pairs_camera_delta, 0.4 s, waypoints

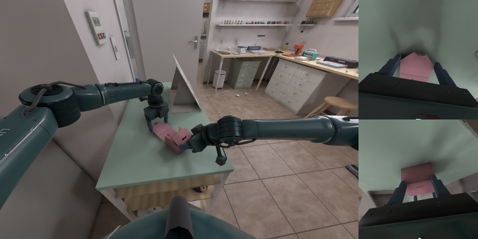R 38 92 493, -47 31 83, -69 45 -56, 64. L -108 29 626, -2 77 64, 71 -44 55, 86. Base. Head 0 39. Camera 440, 0 -78 -63

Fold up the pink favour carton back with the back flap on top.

R: position x=+0 y=+5 z=+3 rotation rx=-1.0 ry=+0.1 rz=-0.1 | L: position x=+5 y=-6 z=-11 rotation rx=+9.9 ry=-6.4 rz=+7.6 grip=-6 | base forward=+0 left=+0 turn_left=+0.0 | head pan=+0.1 tilt=+0.0
